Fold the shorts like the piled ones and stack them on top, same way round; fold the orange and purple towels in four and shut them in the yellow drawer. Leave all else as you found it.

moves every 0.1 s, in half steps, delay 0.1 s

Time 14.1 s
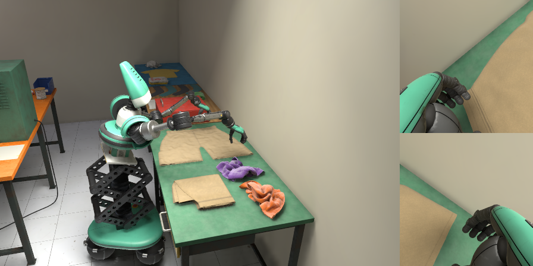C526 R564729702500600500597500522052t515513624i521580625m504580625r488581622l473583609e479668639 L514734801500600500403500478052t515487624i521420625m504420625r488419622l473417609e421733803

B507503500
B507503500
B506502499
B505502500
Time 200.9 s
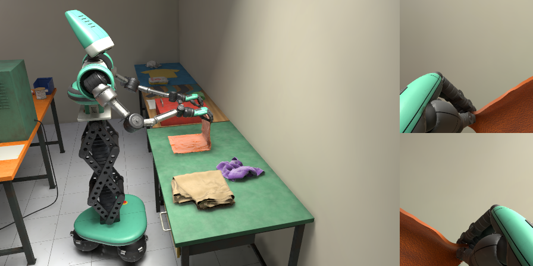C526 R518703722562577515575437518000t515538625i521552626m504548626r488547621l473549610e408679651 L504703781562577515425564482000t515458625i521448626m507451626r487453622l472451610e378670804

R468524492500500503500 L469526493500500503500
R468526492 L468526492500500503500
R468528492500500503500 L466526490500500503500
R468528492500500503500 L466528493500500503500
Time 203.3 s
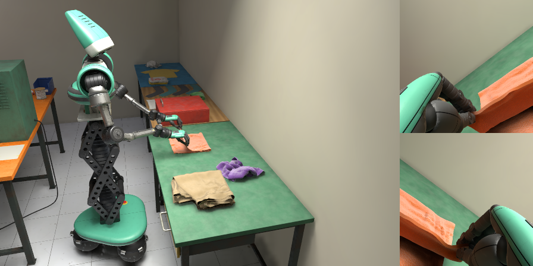C526 R480741713549586512584449520000t515538625i521552626m504548626r488547621l473549610e381691640 L466741772549586511416551480000t515458625i521448626m507451626r487453622l472451610e355682807

R493508498 L493510498
hold
hold
R500500500
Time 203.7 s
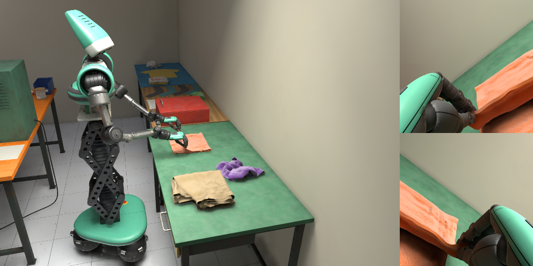C526 R479743713549587512584450520000t515538625i521552626m504548626r488547621l473549610e381691640 L465743772549587512416550480000t515458625i521448626m507451626r487453622l472451610e355682807

hold
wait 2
R493502501500500497500 L493502501500500497500
R486506502500500494500 L484506501500500494500
R479510501503500492500 L477512502503500492500
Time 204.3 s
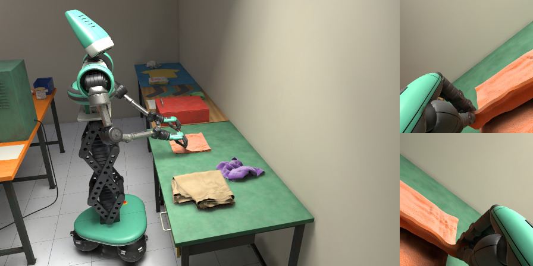C526 R478743713550586512583448520000t515538625i521552626m504548626r488547621l473549610e379691640 L464743772550586512417552480000t515458625i521448626m507451626r487453622l472451610e353682807

R475514499503500489500 L474514502503500489500
R475516499503500489500 L473514501503500489500
R475516499502500490500 L475514499502500490500
R473514498502500490500 L475516496502500490500
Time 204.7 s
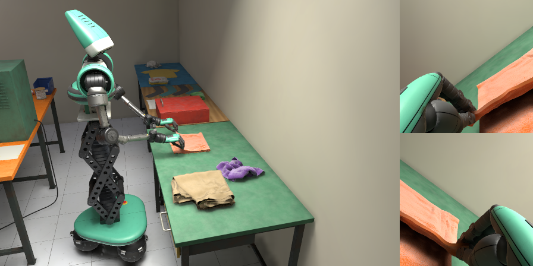C526 R473746713557581514579442519000t515538625i521552626m504548626r488547621l473549610e373693641 L458746772557581514421558481000t515458625i521448626m507451626r487453622l472451610e349684806

R475514496502500490500 L475516496502500490500
R475518496503500492500 L475516496503500492500
R476516495502500493500 L476516495503500492500
R478516494502500493500 L476516492502500493500
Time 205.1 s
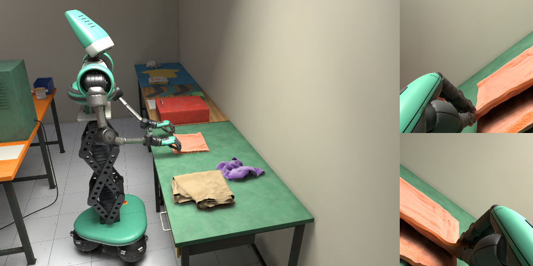C526 R467750712562577515575436518000t515538625i521552626m504548626r488547621l473549610e369693641 L453750771563576515426564482000t515458625i521448626m507451626r487453622l472451610e346686805

R478516494502500493500 L478516494502500493500
R482514495 L482512495
R487508495500500497500 L487508495500500497500
L493504498
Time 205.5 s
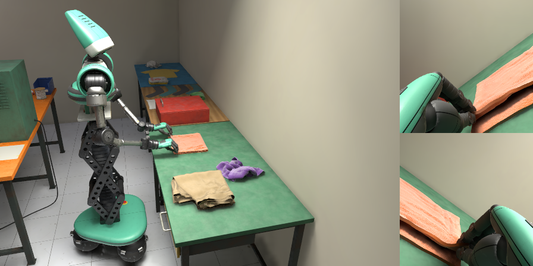C526 R464752711565575516573433517000t515538625i521552626m504548626r488547621l473549610e368693640 L450752770565574516428567482000t515458625i521448626m507451626r487453622l472451610e344687803

hold
R500500500 L500500500
hold
Rt505536481i497476488m501489493r500501500 Lt505463480i497524489
R500498500498500504500t503526488i498485493m501497496r499506501l499505500 L500498500500500506500t503474487i499514493m498504496r500494501l499495500
R500496500498500510500t500504497i500504500m500509499r499513501l498515501 L500496500498500510500t501498497i499497499m498491500r500487501l499487501
